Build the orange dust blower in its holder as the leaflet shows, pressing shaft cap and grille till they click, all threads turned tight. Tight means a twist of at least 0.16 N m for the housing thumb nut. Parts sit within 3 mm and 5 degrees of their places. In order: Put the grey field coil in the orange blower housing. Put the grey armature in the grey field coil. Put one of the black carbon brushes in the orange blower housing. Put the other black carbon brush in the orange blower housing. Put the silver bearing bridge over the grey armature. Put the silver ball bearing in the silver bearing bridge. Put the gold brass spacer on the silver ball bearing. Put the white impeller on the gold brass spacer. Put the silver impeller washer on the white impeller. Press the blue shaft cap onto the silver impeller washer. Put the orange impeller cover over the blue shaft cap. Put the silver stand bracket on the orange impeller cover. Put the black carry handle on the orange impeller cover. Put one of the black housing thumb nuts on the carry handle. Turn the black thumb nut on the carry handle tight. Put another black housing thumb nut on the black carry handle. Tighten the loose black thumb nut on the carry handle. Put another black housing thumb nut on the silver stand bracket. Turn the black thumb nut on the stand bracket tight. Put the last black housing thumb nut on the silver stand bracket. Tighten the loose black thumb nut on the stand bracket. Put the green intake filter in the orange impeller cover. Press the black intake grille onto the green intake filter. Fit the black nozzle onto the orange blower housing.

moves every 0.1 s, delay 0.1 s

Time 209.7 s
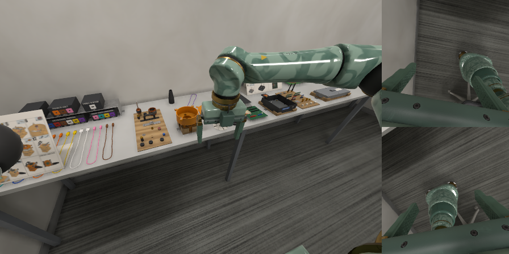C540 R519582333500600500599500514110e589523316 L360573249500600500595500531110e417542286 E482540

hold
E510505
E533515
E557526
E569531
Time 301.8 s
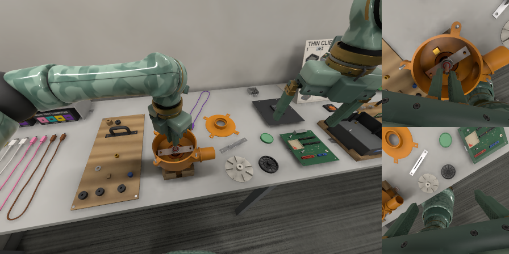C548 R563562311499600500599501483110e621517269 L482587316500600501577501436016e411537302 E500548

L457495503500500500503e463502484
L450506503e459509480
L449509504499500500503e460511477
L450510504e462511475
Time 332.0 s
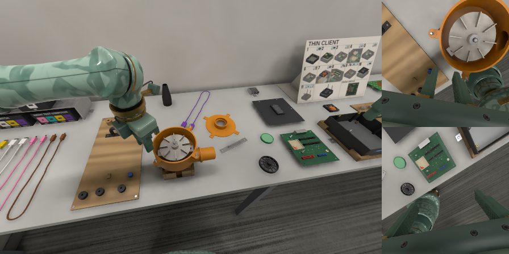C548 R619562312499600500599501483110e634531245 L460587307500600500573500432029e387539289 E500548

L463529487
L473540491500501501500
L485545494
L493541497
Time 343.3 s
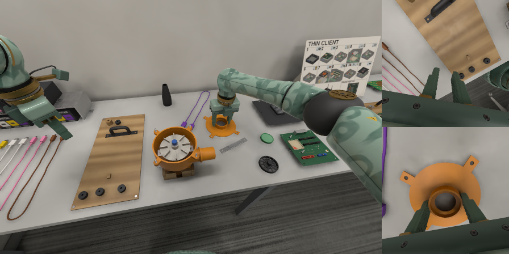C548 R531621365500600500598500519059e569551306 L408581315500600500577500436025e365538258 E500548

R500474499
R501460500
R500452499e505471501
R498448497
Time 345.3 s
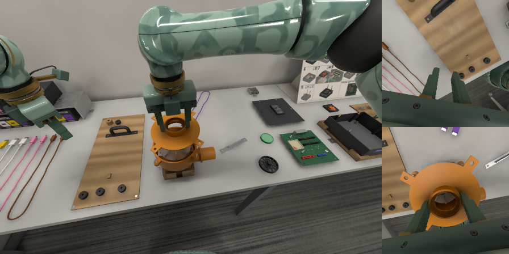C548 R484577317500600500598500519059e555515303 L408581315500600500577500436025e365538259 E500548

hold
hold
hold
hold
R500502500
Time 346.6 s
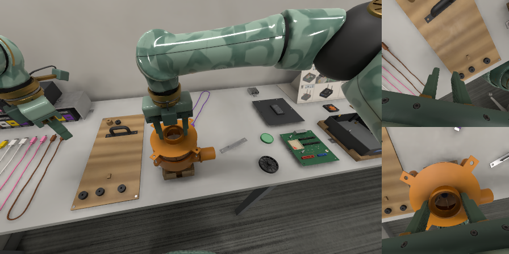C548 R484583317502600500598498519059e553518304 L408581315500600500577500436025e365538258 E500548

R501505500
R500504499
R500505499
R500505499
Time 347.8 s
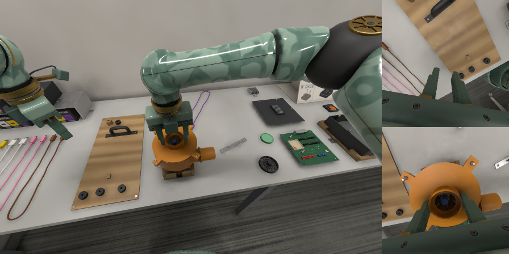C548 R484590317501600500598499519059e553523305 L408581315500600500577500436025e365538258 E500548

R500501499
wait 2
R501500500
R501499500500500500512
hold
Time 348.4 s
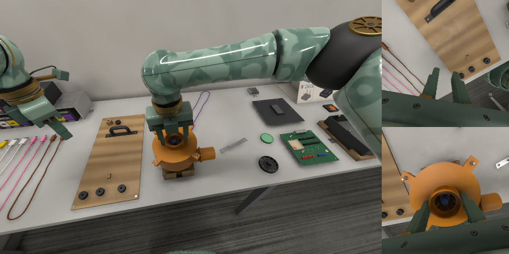C548 R484590317501600500598499519072e554523305 L408581315500600499577500436025e365538258 E500548

hold
hold
R500497499
R500488500
R502478500500501500496
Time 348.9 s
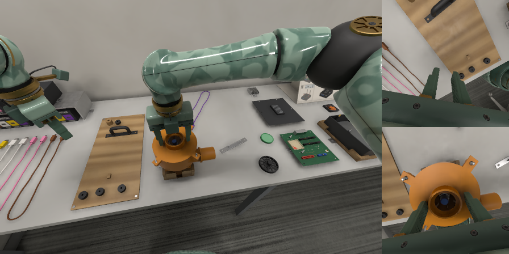C548 R484589317501600500598499519071e554521305 L408581315500600500577500436025e365538258 E500548

R509476502500505500500
R517480505500509500493
R522491507500514500500
R525500508500516500494
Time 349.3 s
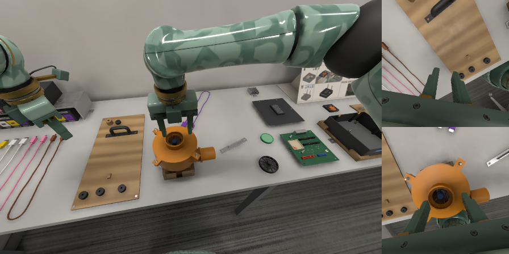C548 R489580319501600500600499509063e560515304 L408581315500600500577500436025e365538258 E500548

R527505508500517500500
R528507508501518500495
R528507509501518500500
R528507509500517500495
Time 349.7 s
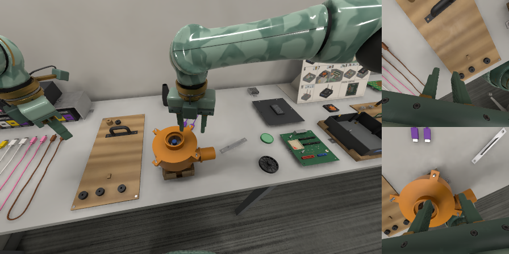C548 R500582322500600500598500483052e569514302 L408581315500600500577500436025e364538258 E500548

R529507509500517500500
R528507509500518500494
R528507508500518500500
R527507508500517500495
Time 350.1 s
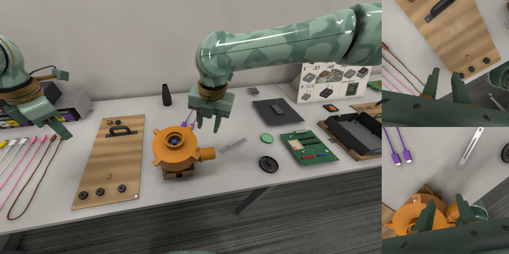C548 R512586327500600500590500457041e579515300 L408581315500600500577500436025e364538258 E500548

R528507509500517499500
R528507509500517499494
R527507508501517500500
R527508508501518500495
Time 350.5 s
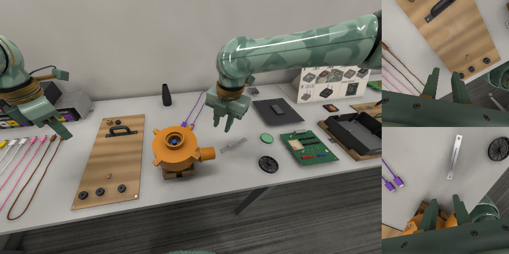C548 R524589331500600500576500435030e587515298 L408581315500600500577500436025e365538258 E500548

R525510507500518500500
R522512507500517500495
R519516506500516500500
R518520506501515500500
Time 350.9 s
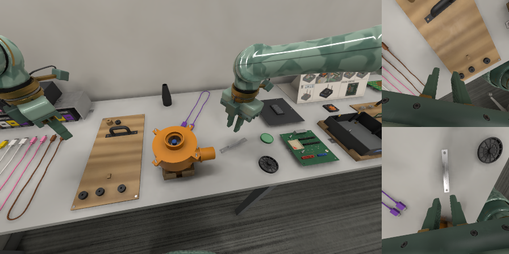C548 R535594334500600500557500418020e592518296 L408581315500600500577500436025e365538258 E500548

R517530505501509500500
R514537504
R508533502
R503524500
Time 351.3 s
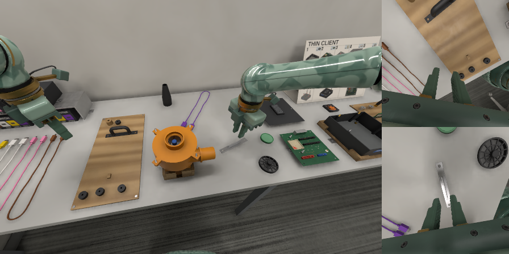C548 R541608336500600500547500412020e594526297 L408581315500600500577500436025e364538258 E500548

R501512499
hold
hold
hold
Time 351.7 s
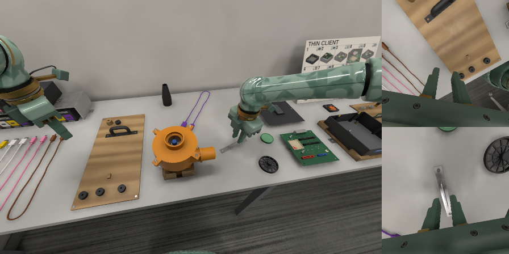C548 R541612337500600500547500412020e595527297 L408581315500600500577500436025e364538258 E500548

R498508500
R496517500499499499500
R497520500
R499517500500500500500
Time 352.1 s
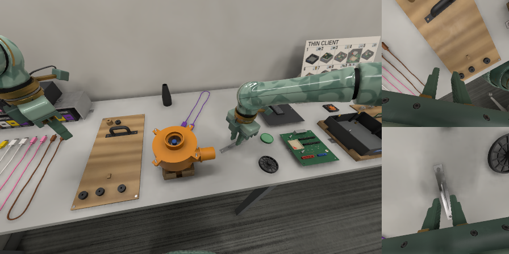C548 R540618337501600499548499412020e592531299 L408581315500600499577500436025e365538258 E500548

R500510499
hold
hold
R500500499500500500480
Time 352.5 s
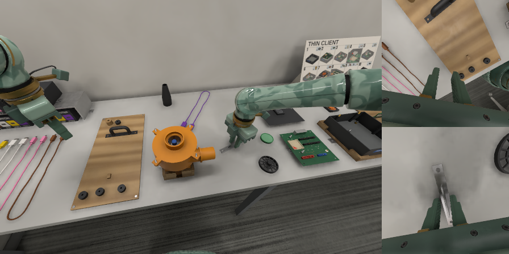C548 R540621337500600500548499412020e592533299 L408581315500600500577500436025e365538258 E500548

hold
R501499500
hold
R500499500
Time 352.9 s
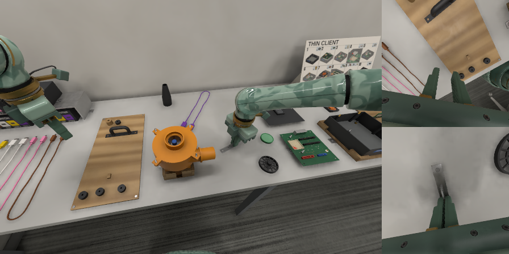C548 R540621337500600500548499412002e592533299 L408581315500600500577500436025e365538258 E500548

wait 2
R500487499
R500473499
R499459499
R496451499
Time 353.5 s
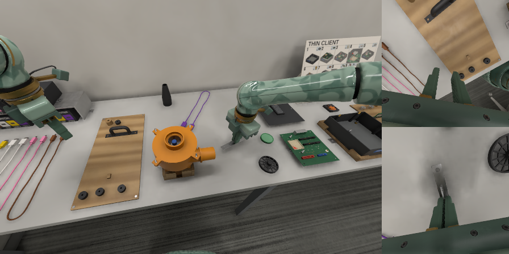C548 R540611337500600500548500412002e594527297 L408581315500600499577500436025e364538258 E500548

R490448497
R484452494500499500500
R483463493500493500500
R484476493499487500500
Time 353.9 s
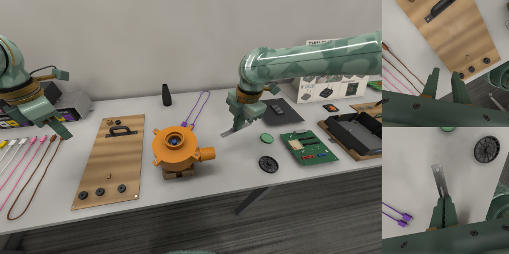C548 R535591335500600500552500414002e592516295 L408581315500600500577500436025e365538259 E500548

R485483494499483500500
R485486494500482500500
R485488493500482500500
R483489493500482500500
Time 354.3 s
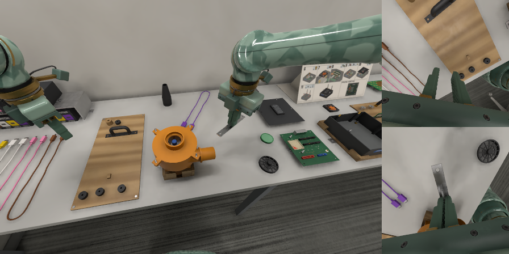C548 R528585332500600500572500431002e589513296 L408581315500600499577500436025e365538258 E500548

R482490493500482500500
R481491492499481500500
R480492491499481500500
R479493491500482501500
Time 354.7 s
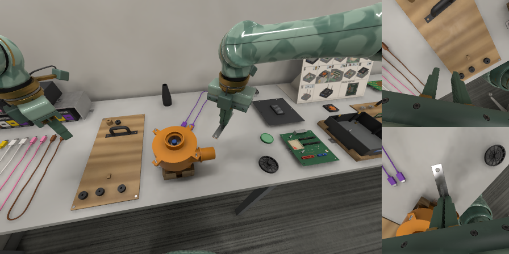C548 R520581328501600500588499453002e584513298 L408581315500600500577500436025e365538258 E500548

R478493491500482501500
R477493490500482500500
R477493490500482500500
R478493491500481500500
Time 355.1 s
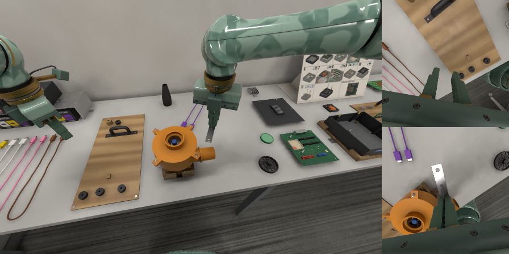C548 R510578324501600500598499479002e577512300 L408581315500600500577500436025e365538258 E500548

R478494491499481500500
R479494491499482500500
R480496491500483500500
R482499492500484501500
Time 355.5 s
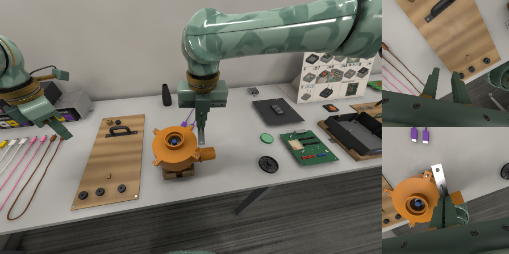C548 R501576321501600500600499506002e570513302 L408581315500600500577500436025e365538258 E500548

R488506494500489501500
R493512497500495500500
R497509498
hold
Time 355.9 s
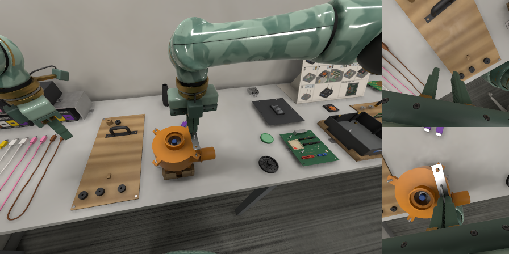C548 R497580319501600499599499517002e567516303 L408581315500600499577500436025e365538258 E500548

hold
hold
R500500500
R500502499501500500500
R501504499
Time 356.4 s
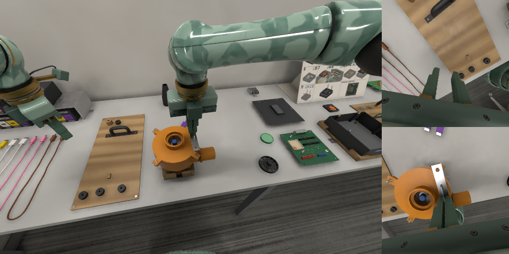C548 R497580319501600500599499517002e567516303 L408581315500600500577500436025e365538258 E500548

R502505499
R502505499500499500500
R501505499
R500505499
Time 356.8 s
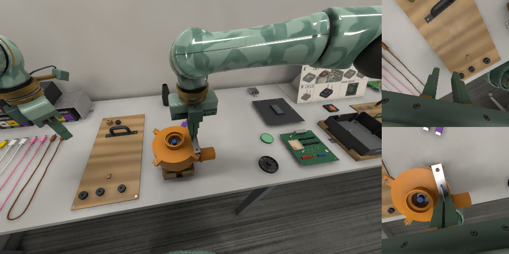C548 R498583319501600501598499518002e568518304 L408581315500600500577500436025e365538258 E500548

R500505499
R500505499
R500505499
R500505500
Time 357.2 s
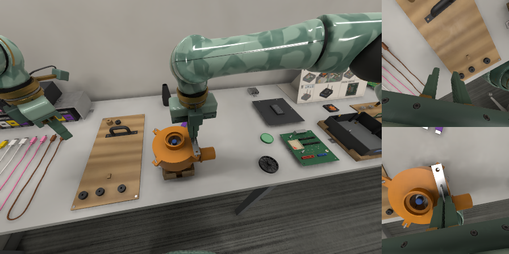C548 R498585319501600500598499518002e567519304 L408581315500600500577500436025e365538258 E500548

R500505500
R500505499
R501505499
R501505499
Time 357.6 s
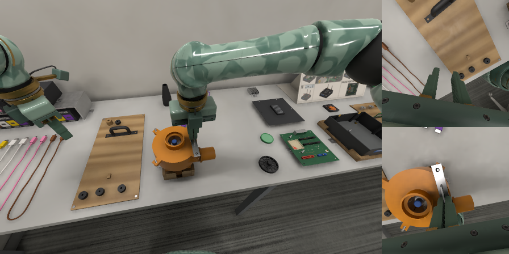C548 R498588319501600500598499518002e567521304 L408581315500600500577500436025e365538258 E500548

R500505499
R500504500
R500502500
hold
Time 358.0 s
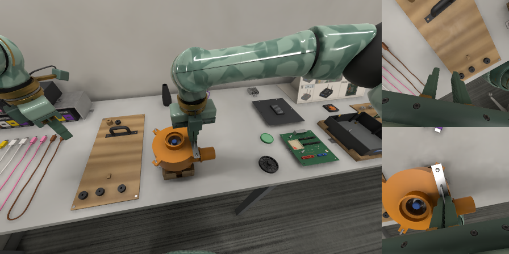C548 R498589319500600501598499518002e567522305 L408581315500600500577500436025e365538259 E500548

hold
R500500500500500500500
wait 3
R500500499500500500512 L503505507500504500500
R500498499 L507510515500509500503
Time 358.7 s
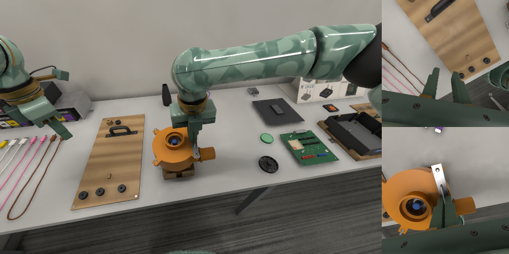C548 R498589319500600501598499518015e567522305 L409582316500600500575500434025e365539260 E500548

R501489500 L510515523500514500500
R504479500 L512519528501518500500
R515472499500500499500 L513521531501519500500
R528472498 L513520531501519501500
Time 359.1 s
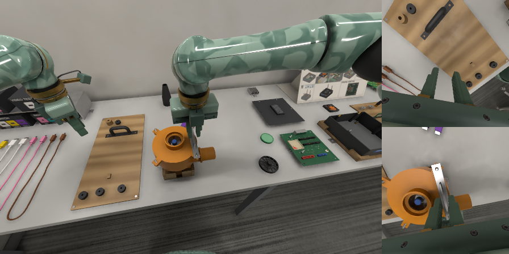C548 R501582319501600501598499518014e570517303 L414589328500600499558499418028e371543270 E500548

R540481498 L514520532501520501500
R547492497499501500500 L514520531501519500504
R550497497 L513520531501519500500
R551498497 L512519529501518500500
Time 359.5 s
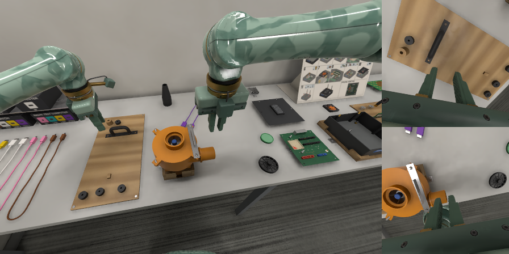C548 R519577318501600501598499517014e587514297 L419598341500600499532499405032e380549281 E500548

R551498497 L510515523501514500500
R550499497 L507510516501510500500
R548500497 L503505508
R544503497 L501501502501502500500
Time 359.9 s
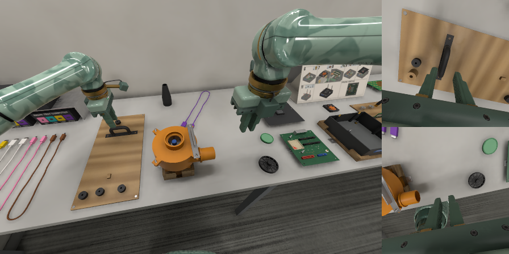C548 R541576317501600501599499517014e606517286 L422603349500600499517499401032e386553286 E500548

R530509498
R514514499
R505511500
hold
